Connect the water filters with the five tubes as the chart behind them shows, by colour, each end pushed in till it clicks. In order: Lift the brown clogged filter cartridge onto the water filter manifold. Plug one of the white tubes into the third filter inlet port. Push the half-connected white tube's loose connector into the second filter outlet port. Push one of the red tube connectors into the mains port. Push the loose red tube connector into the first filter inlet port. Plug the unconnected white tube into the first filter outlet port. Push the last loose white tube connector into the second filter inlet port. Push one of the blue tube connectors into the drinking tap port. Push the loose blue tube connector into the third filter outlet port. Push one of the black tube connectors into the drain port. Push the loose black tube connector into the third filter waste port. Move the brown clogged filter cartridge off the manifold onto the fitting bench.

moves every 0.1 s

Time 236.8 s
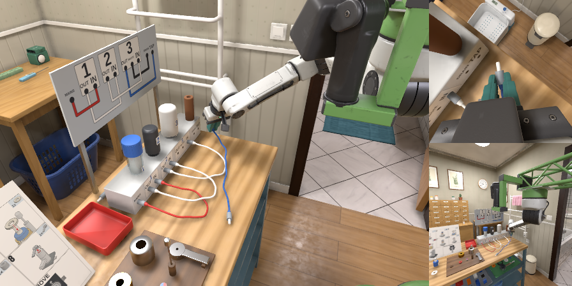C535 R498659508479589540588500548014e589575480

R501500502500472500500
R501499502500472500500
R502500501500472500500
R502500502500473500500e505479502
R498503503500475500500
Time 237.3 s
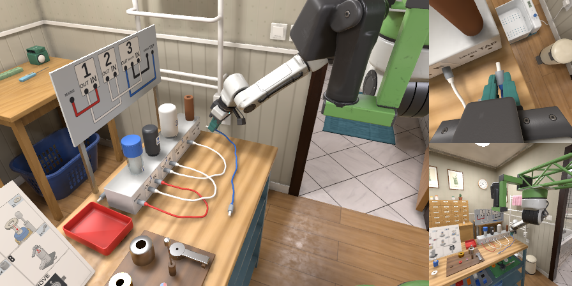C535 R498659509462589525554499584014e595567481

R492506505499479500500e489490501
R489508505500486500500e488502500
R489508505500493500500e491510499
R492505503
hold
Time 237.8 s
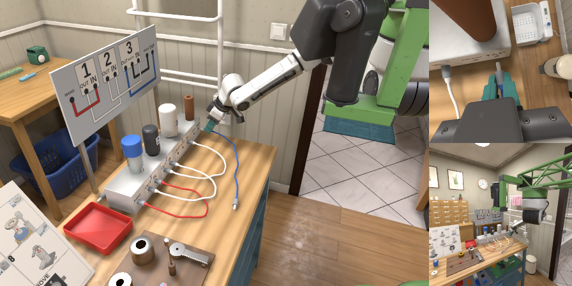C535 R494663511459589517538500592014e590567481

hold
R500500500
hold
hold
R498500501
R495501503500499501500
